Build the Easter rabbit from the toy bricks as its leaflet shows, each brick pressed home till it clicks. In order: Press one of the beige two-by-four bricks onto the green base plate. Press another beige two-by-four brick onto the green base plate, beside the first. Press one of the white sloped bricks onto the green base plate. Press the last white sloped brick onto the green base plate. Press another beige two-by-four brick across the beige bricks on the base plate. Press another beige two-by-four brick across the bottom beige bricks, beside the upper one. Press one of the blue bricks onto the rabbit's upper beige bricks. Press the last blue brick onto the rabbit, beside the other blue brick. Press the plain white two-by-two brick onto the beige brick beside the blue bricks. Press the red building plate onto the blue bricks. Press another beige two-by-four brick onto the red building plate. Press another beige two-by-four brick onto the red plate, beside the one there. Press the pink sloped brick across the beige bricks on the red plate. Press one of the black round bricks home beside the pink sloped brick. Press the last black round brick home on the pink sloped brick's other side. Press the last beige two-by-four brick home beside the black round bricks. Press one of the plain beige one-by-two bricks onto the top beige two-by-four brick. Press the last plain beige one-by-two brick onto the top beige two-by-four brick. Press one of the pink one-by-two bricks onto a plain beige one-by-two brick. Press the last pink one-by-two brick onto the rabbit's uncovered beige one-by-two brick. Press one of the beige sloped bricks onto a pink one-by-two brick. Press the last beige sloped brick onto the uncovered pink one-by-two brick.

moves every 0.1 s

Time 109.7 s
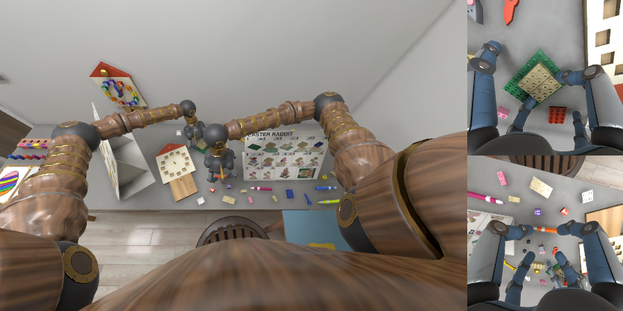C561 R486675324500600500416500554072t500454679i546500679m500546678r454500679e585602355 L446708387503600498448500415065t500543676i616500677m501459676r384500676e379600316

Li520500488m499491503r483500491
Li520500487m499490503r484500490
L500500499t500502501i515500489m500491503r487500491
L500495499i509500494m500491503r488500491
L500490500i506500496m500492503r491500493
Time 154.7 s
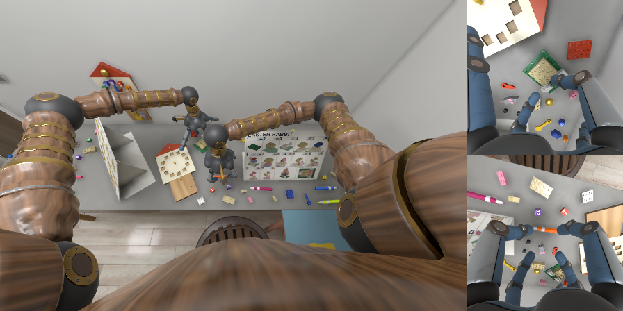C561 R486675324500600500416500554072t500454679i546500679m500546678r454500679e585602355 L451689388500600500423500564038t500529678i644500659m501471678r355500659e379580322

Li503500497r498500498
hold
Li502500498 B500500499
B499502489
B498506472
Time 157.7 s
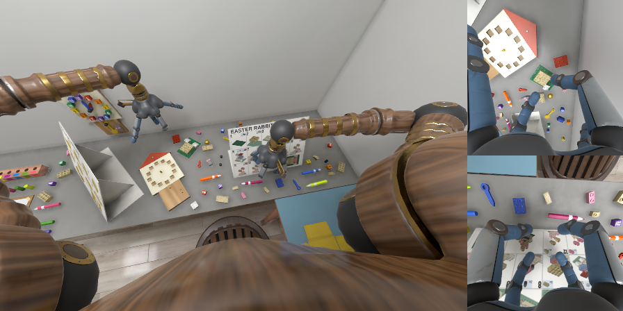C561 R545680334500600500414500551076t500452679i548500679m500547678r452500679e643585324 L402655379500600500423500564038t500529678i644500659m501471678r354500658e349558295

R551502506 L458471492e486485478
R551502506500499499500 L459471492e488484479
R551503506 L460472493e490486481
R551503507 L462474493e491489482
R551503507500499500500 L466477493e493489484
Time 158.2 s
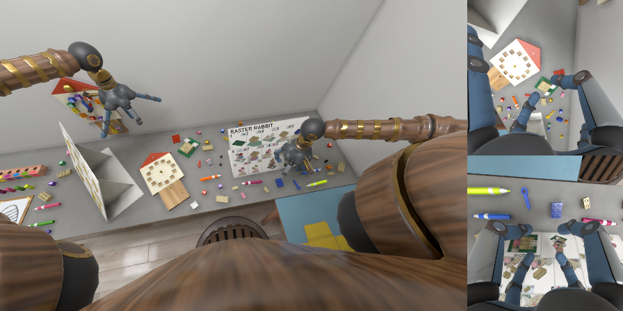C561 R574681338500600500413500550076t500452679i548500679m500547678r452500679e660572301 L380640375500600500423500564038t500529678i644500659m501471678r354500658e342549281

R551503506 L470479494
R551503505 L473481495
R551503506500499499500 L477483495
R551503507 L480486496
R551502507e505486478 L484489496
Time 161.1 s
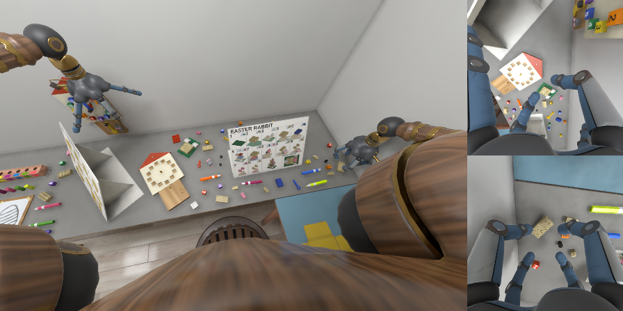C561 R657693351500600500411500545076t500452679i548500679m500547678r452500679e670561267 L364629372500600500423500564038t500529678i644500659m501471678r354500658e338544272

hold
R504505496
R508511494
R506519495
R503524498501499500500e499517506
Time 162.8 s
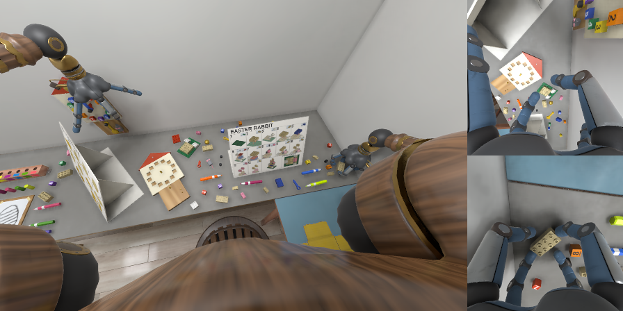C561 R659709350500600500411500545057t500463679i540500679m500539679r460500679e669573269 L364629372500600500423500564038t500529678i644500659m501471678r354500658e338544272

Rt500512500i501500500m500489500r499500500
Rt500512500i501500499m500488500r499500499
Rt500511500m500488500
Rt500505500m500489500
Rt500504497i491500497m500494496r510500497
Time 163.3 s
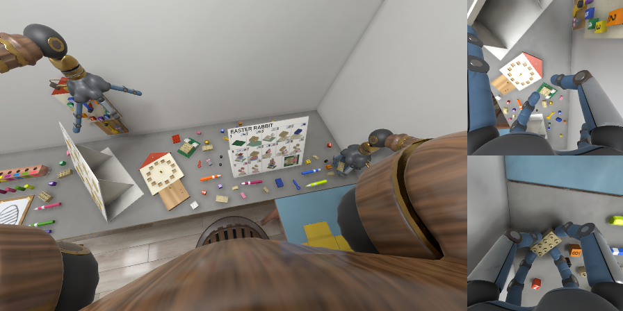C561 R659709350500600500411500545028t500477680i541500679m500525679r459500679e670573269 L364629372500600500423500564038t500529678i644500659m501471678r354500658e338544272

Rt500515490i475500489m500480486r525500489
Rt500525483i462500480m500467475r538500480
Rt500526483i460500478m500464475r540500478
Rr539499479
R500501499
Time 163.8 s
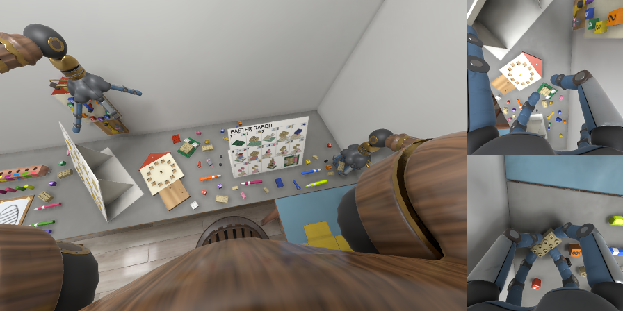C561 R659709350500600500411500545025t500479677i538500678m500523677r462501678e669573269 L364629372500600500423500564038t500529678i644500659m501471678r354500658e338544272

R500502499m499465476
hold
hold
hold
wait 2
R499498499
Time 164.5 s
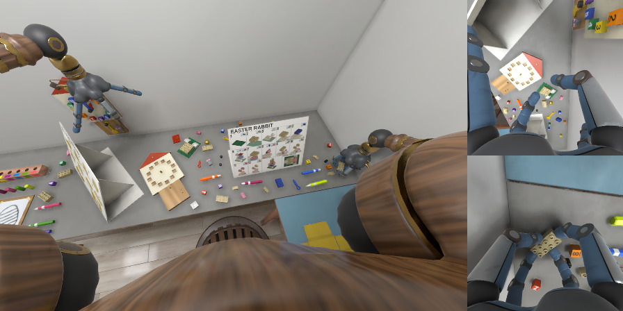C561 R659710350500600500411500545025t500479677i538500677m500524677r462501678e670574269 L364629372500600500423500564038t500529678i644500659m501471678r354500658e338544272

R499496499
R500490499
R498483499e501487501
R491479498
R482478497500499500500
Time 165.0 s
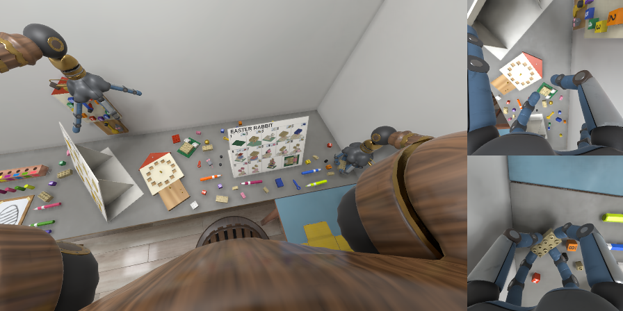C561 R658704350500600500411500545025t500479677i538500678m500524677r462501678e670568268 L364629372500600500423500564038t500529678i644500659m501471678r354500658e338544272

R469482496500496500500
R459486495500493500500e500488508
R452489494500488500500e499490511
R449490494500485500500e498494514
R448492494500484501500e497497518
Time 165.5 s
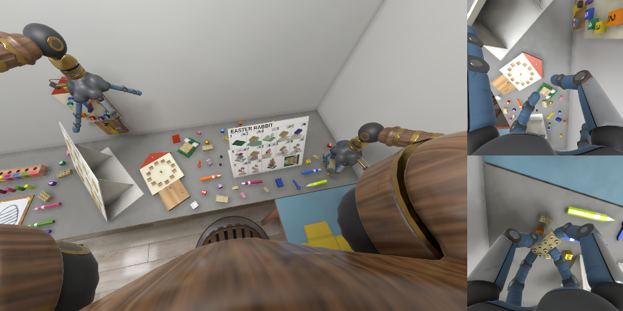C561 R635696347501600501404501529025t500479677i538501678m500524677r462501678e670562271 L364629372500600500423500564038t500529678i644500659m501471678r354500658e338544272

R448493493500483501500e496499521
R448493493500482500500e495499525
R448493493500483500500
R447494494500483501500
R447494494500483501500
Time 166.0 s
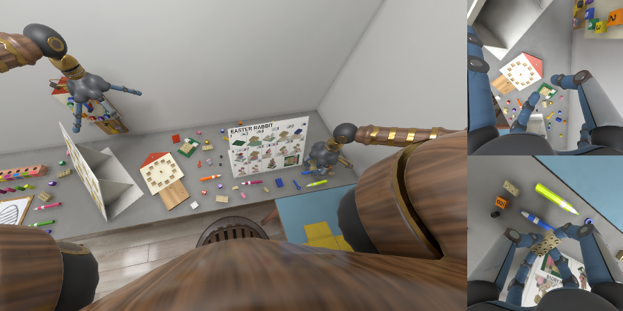C561 R609693344501600501400501499025t500479677i538501677m500524677r462501678e667562283 L364629372500600500423500564038t500529678i644500659m501471678r354500658e338544272

R448494494499483500500
R448493494500483500500
R448494494500483500500e485506541
R448494493500483500500e481508544
R448494493500483500500e477509546
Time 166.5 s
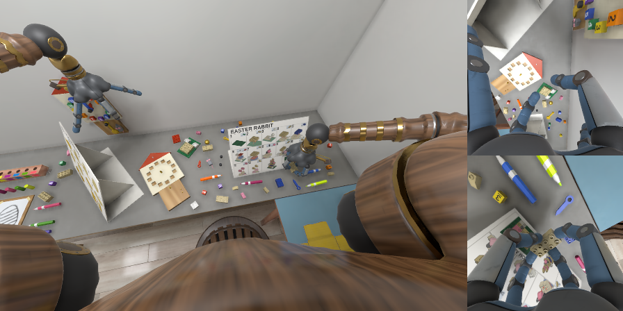C561 R577689340501600501407501463025t500479677i538501677m500524677r462501678e659566304 L364629372500600500423500564038t500529678i644500659m501471678r354500658e338544272

R448494494500483500500
R448495494499483501500
R448495493499483501500t500524484r540499478
R448495494500483500500
R448495494500483500500i461499479m500466477
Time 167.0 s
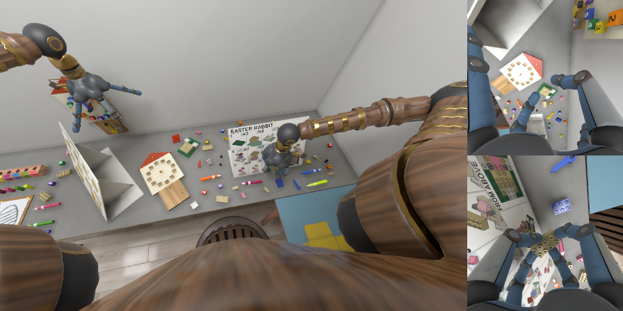C561 R548686336501600501424501435025t500479677i538501677m500523677r462501678e642571329 L364629372500600500423500564038t500529678i644500659m501471678r354500658e338544271

R449496494500483500500
R448496494500483501500
R448496494500484501500
R449495494501486500500
R449496494501490500500e444507531
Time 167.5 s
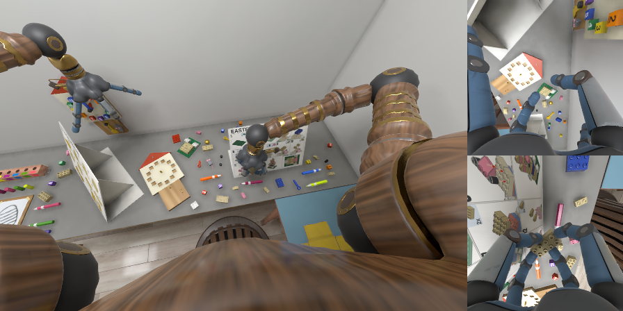C561 R519684332501600501448502414025t500479677i538500678m500524677r462501678e614577350 L365629372500600500423500564038t500529678i644500659m501471678r354500658e339544271

R448496494500495501500
R449496494500498501500
R449497494
R449497496
R449497498
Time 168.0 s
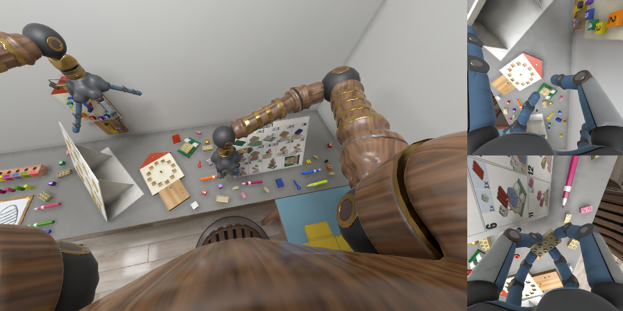C561 R490682329501600501453502412025t500479677i538500678m500524677r462501678e584584361 L365629372500600500423500564038t500529678i644500659m501471678r354500658e339544271

R450498501e449505508
R450499505
R451500511
R452502516
R455504523
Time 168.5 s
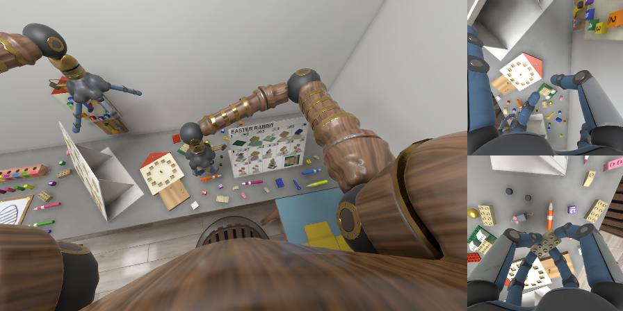C561 R461683334501600501453501412025t500479677i538500678m500524677r462501678e557587363 L365629372500600500423500564038t500529678i644500659m501471678r354500658e339544271

R459505528e464502498
R463506533e468501497
R467507538e471503496
R471509540501500501500e473505495
R474509540e474506494
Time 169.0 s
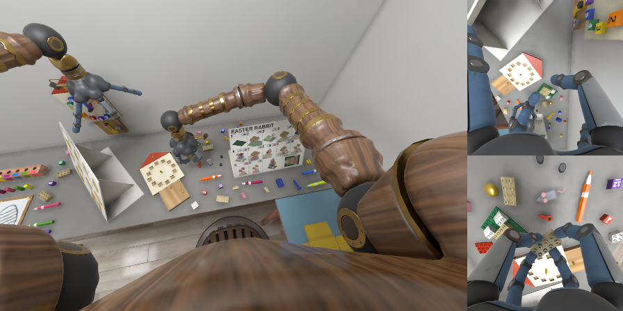C561 R440687352501600501453501412025t500479677i538500678m500524677r462501678e539588361 L365629372500600500423500564038t500529678i644500659m501471678r354500658e339543271

R477508538e475505494
R479509535501500501500
R482509531
R485508526
R489510521
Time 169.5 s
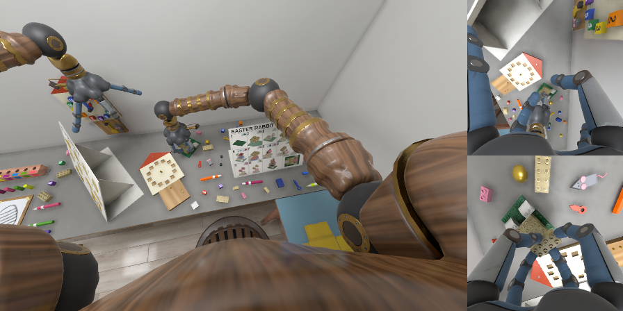C561 R427692370501600500453501412025t500479677i538500678m500524677r462501678e526592356 L365629372500600500423500564038t500529678i644500659m501471678r354500658e340543271

R492511516
R497512509
R500511503e493506495
R502506501e496503497
Re497500499
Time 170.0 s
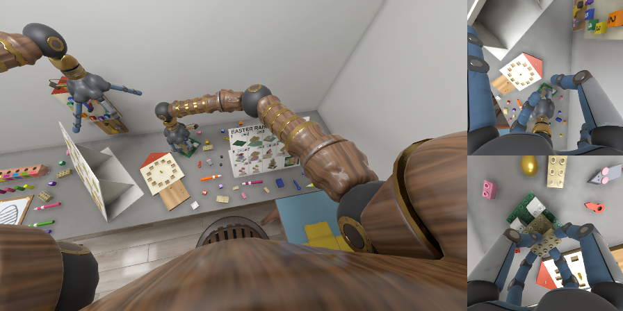C561 R425699374501600501453501412025t500479677i538500678m500524677r462501678e522595354 L365629372500600500423500564038t500529678i644500659m501471678r354500658e340543271

hold
hold
hold
hold
R502500499
R503500499t500523485i460499478m500467478r540498478
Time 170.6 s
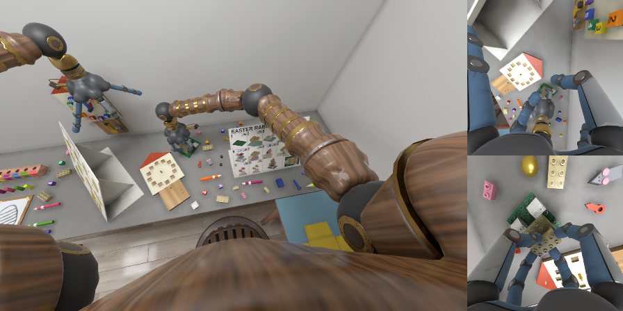C561 R425699374501600501453501412025t500479677i538500678m500524677r462501678e522594354 L365629372500600500423500564038t500529678i644500659m501471678r354500658e340543271

hold
hold
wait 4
R501502499501500500500
R501505499501500499500
R501505499
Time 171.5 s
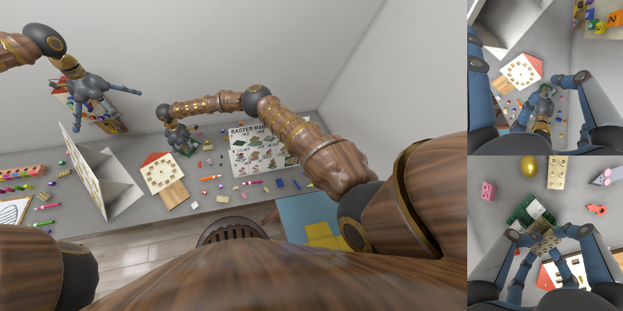C561 R425700374501600502453502412025t500479677i538500678m500523677r462500678e522595354 L365629372500600500423500564038t500529678i644500659m501471678r354500658e339543271

R501503499
R501502499
R501502499
R501502499
R501502499
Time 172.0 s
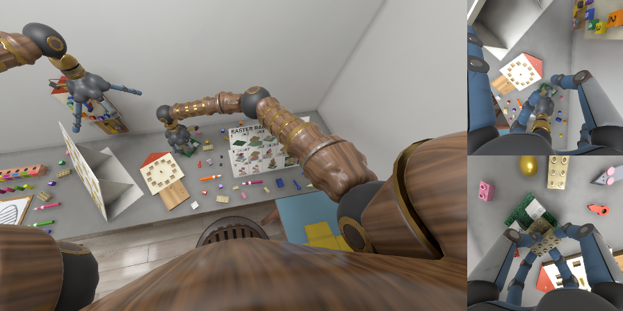C561 R425702375502600502453503412025t500479677i538500677m500523677r462500678e521596353 L365629372500600500423500564038t500529678i644500659m501471678r354500658e339543271

R501504499
R501507499
R501509499
R501512499
R501514499t500524484i461500479m500465476r539500479
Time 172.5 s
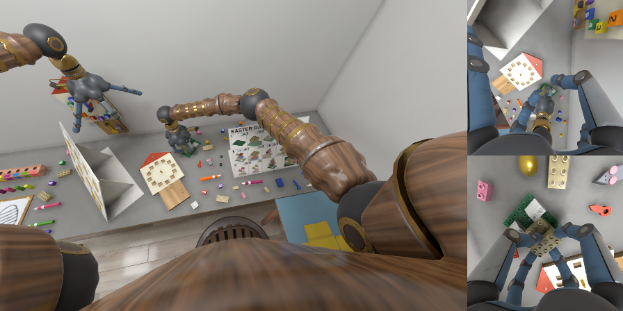C561 R424703375501600502453503412025t500479677i538500677m500523677r462500677e520597353 L365629372500600500423500564038t500529678i644500659m501471678r354500658e339544272

R501512498
R502513498
hold
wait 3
R502506498
R502500498t500519489i469500486m500473484r530500486
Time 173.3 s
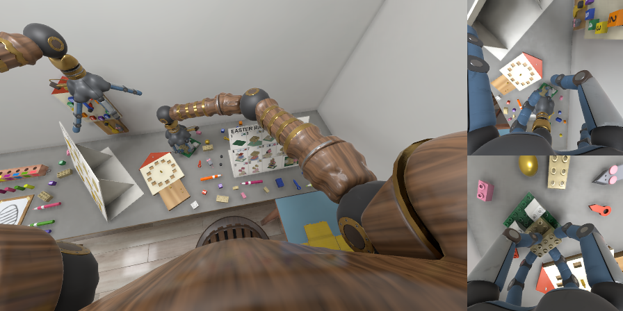C561 R425703375502600502453503412025t500479677i538500677m500523677r462500677e520597353 L365629372500600500423500564038t500529678i644500659m501471678r354500658e339544272

R502499498t500507496i489500496m500490495r511500496
Rt500499500i500501500m501500500r501500500
Ri501500500m500501500r499500500
Rt500499500i501500500m500501500r499500500
R501500499t500499499i501500499m500502499r499500499
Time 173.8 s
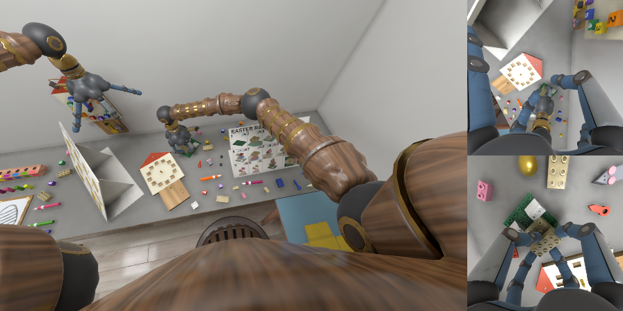C561 R425703374502600502453503412030t500476678i540500678m500526678r459500678e521597353 L365629372500600500423500564038t500529678i644500659m501471678r354500658e339543271

Rt500493500i505500500m500507500r495500500
Rt500480500i513500500m500519500r487500500
Rt500480501i514500501m500518501r486500501
Rt500487501i508500501m500513501r492500501
Rt500495501i501500501r499500501
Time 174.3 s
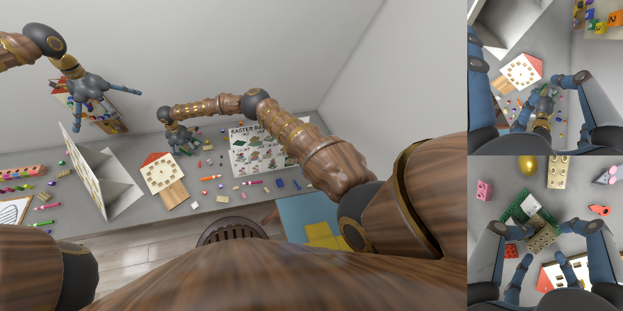C561 R425703374502600502453503412070t500455678i554500679m500544678r446500678e521597353 L365629372500600500423500564038t500529678i644500659m501471678r354500658e340543271

Ri497500501m500502501r503500501
Ri496500500r504500500
Ri496500500r504500500
R501498499i496500500r504500500 L503500499t500504500m499496500
R501492499i496500500r505500500e497495500 L509504500t500509500m499490500
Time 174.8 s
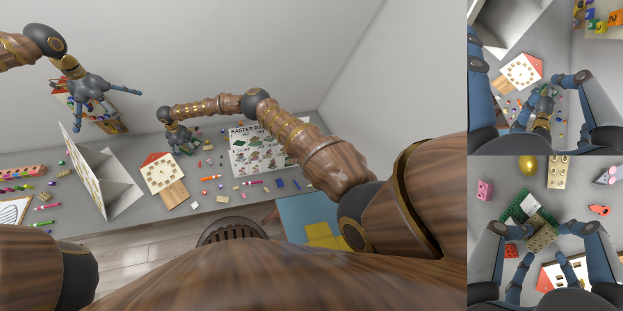C561 R425702374502600502453503412072t500455679i548500679m500546679r452500679e521597353 L366629372500600500423500564043t500531679i644500659m500469678r354500658e340543271

R502484499e500490503 L517510500500499500500t500514500m500486500
R505478500e504489505 L525515500500496500500t500514501m500485501
R510475502e509488507 L531519501500494500500e505510517
R522477505 L536522502499491500500t500505500e508510520
R536483508 L540525502499488500500e510514524
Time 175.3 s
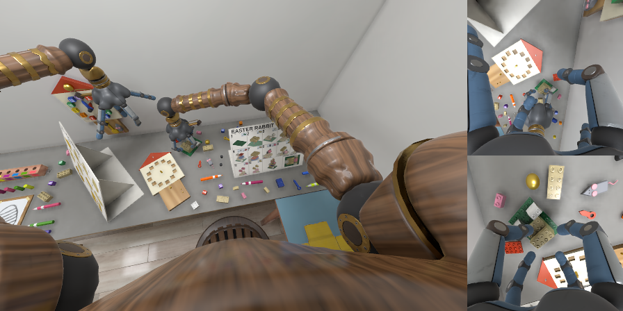C561 R432691376501600503453503412072t500454679i546500679m500546679r455500679e528590357 L382640373500600499416501554075t500547679i644500659m500453679r354500658e342547278

R545490511 L543527502499487500500e512515526
R549493512 L544528502499487500500e514517528
R550496512499500500500 L543528502499487500500e515520528
R550498513 L543529501499487500500e515520526
R550499512499500500500 L543529501499487500500e519519529
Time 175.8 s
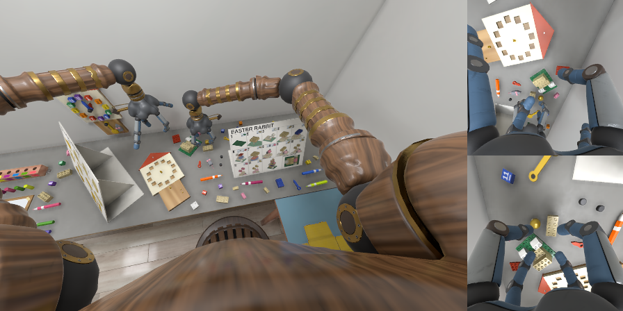C561 R458689384501600502453502412072t500454679i546500679m500546679r455500679e553587362 L405657375501600496405502530076t500548679i644500659m500453679r354500658e348556292

R550499512 L543528501499487500500e520519528
R550499512 L543528502499487500500e521522528
R550499513499500500500 L544528502499487500500e523523527
R550500513 L543528502499487500500e525523527
R550500512 L543528502499487500500e527525526
